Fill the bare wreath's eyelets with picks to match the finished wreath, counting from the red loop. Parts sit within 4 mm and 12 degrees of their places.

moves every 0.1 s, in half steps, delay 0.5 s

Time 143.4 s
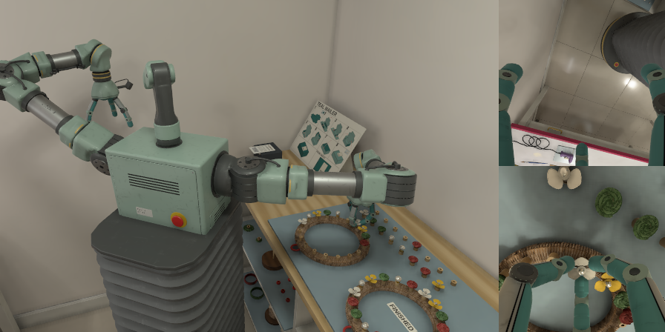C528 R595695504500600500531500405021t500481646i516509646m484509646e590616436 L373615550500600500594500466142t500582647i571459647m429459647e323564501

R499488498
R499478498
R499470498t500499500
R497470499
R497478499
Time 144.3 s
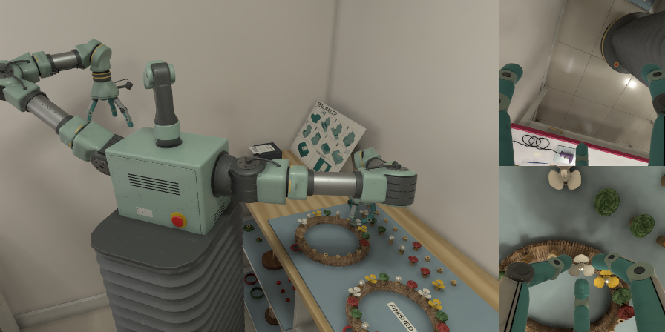C528 R595691504500600500530500405028t500478646i519511646m481511646e590615435 L373615550500600500594500466142t500582647i571459647m429459647e323564501

R499488498e500486504 L498490497e500494504
R499476498e500472504 L498476497e500480504
R499458498e500456504 L497458499e500462504
R499444498e500448504 L497444499e504446502
R499434498e501444502 L499436498e504438500
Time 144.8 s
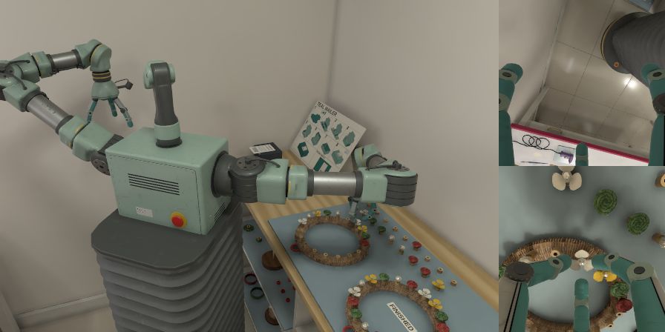C528 R595690504500600500531500405029t500477646i519511646m481511646e590615435 L373615550500600500594500466142t500582647i571459647m429459647e323564501

R499436498e499444503 L498438497e504440500
R499442498e500448504 L498444497e501446502
R498446497e500448504 L498446497e502448503
R497448499e500450504 L499448498e502448503
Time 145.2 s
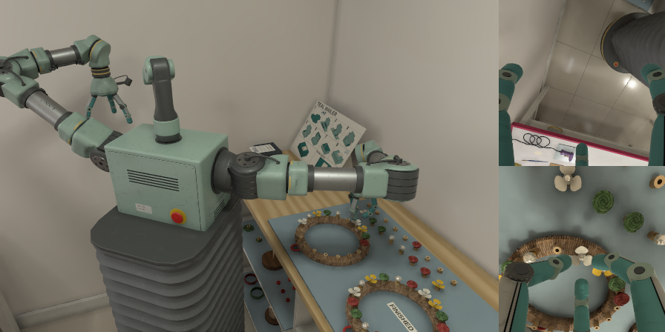C528 R595685504500600500531500405029t500477646i519511646m481511646e590611435 L373610550500600500594500466142t500582647i571459647m429459647e323562501

R497450499e500450504 L497450499e502450503
R499450498e500452504 L497452499e500452504
R499450498e500452504 L499452498e500452504
R499450498e500452504 L498452497e500452504
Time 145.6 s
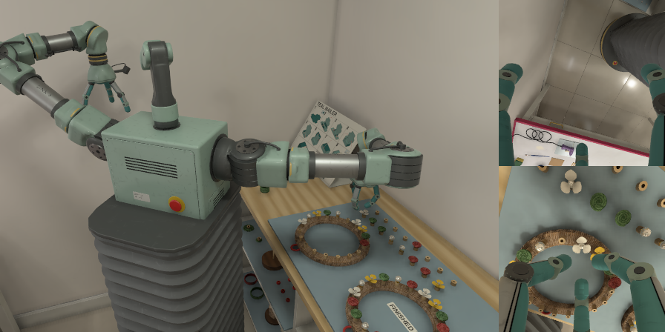C528 R595673504500600500531500405029t500477646i519511646m481511646e590600435 L373598550500600500594500466142t500582647i571459647m429459647e324549500

R498460497e501452506 L498460497e497456507
R498474497e501462506 L498474497e495468508
hold
hold
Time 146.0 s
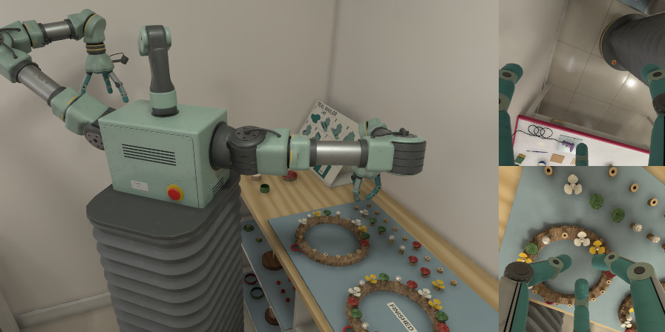C528 R595666504500600500531500405029t500477646i519511646m481511646e590593435 L373591550500600500594500466142t500582647i571459647m429459647e324543500

R499498498
hold
hold
R501498497
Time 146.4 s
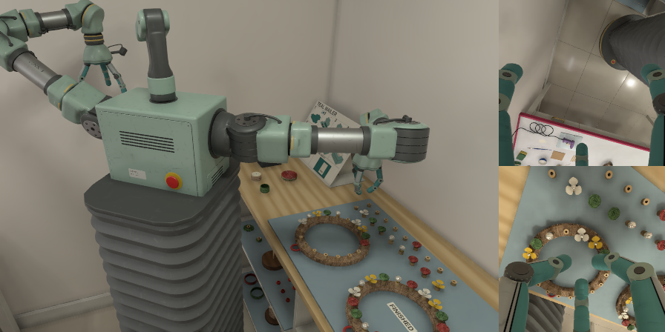C528 R595660504500600500531500405029t500477646i519511646m481511646e590584436 L373585550500600500594500466142t500582647i571459647m429459647e323535501

R513510487t500502499i497498499m503499499
R529526478t500505498i493496497m506497497
R546542468t500501500i498499500m502499500
R555550464t500503499i496498498m504498498
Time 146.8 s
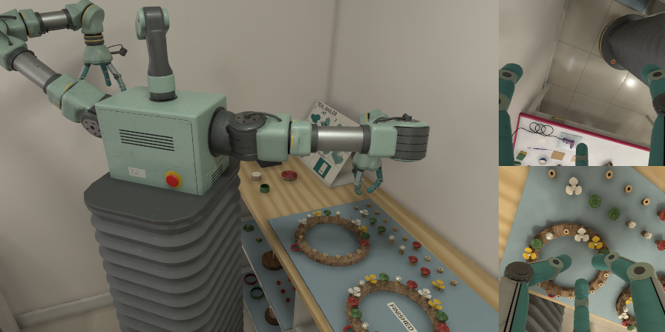C528 R595660504500600500531500405029t500477646i519511646m481511646e590584435 L373585550500600500594500466142t500582647i571459647m429459647e323535501

R560556459t500497502i504503502m496502502
R560558459t500498501
R556560461m496502502
R554560462
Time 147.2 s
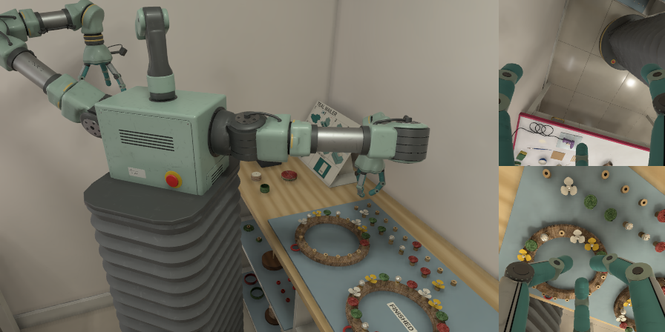C528 R599664501500600500531500405020t500481645i515508645m484509645e590585434 L373585550500600500594500466142t500582647i571459647m429459647e323535501

R551564464
R549566466 L497498499
R542562472
R531554479
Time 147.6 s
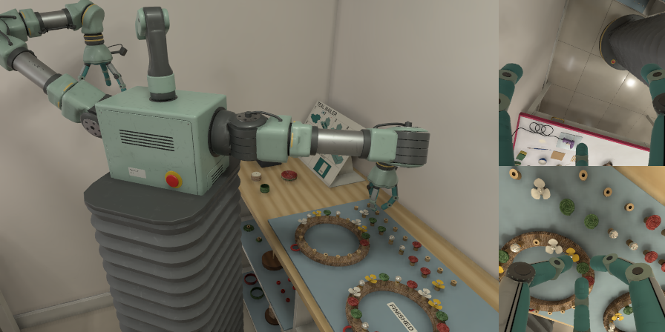C528 R610675495500600500531500405027t500478646i518511646m481511646e589588433 L373585550500600500594500466142t500582647i571459647m429459647e323535501

R518542487
R508530493
R502518496
R501508497
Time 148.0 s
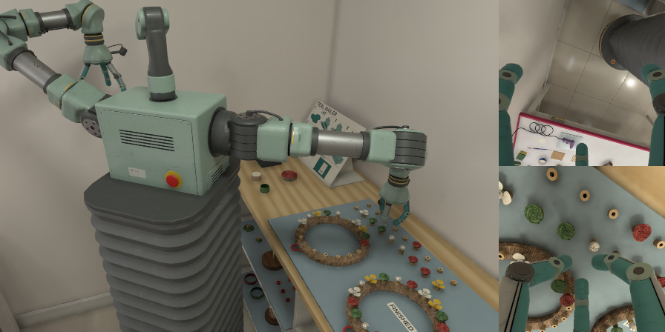C528 R618685490500600500531500405028t500478646i519511647m481511646e590590435 L373585550500600500594500466142t500582647i571459647m429459647e323535501

hold
hold
R497496499
hold
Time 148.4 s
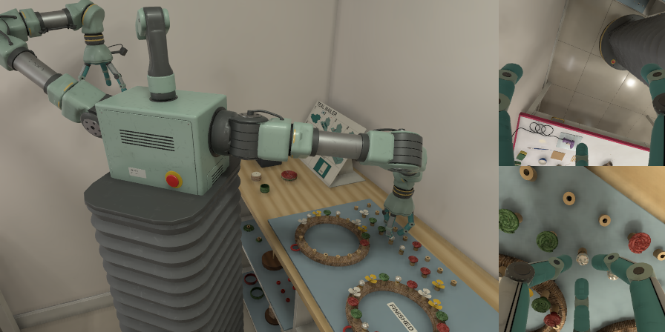C528 R622693487500600500531500405028t500478646i519511647m481511646e590594439 L373585550500600500594500466142t500582647i571459647m429459647e323535501

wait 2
R497512499
R497524499
R497528499
R499520498
R499510498
hold
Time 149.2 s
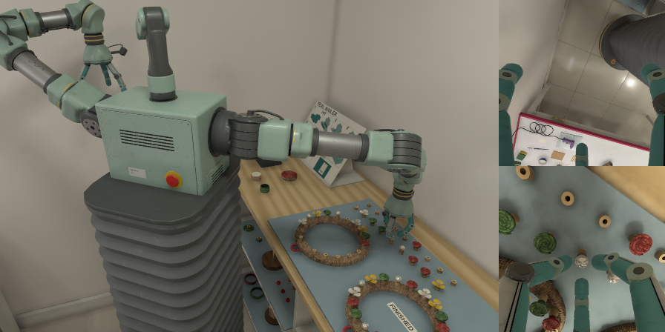C528 R622694487500600500531500405028t500478646i519511647m481511646e590594439 L373585550500600500594500466142t500582647i571459647m429459647e323535501

hold
Rt500504500i496498500m503498500
Ri496497500m504498500
Rt500504500i495497500m504498500
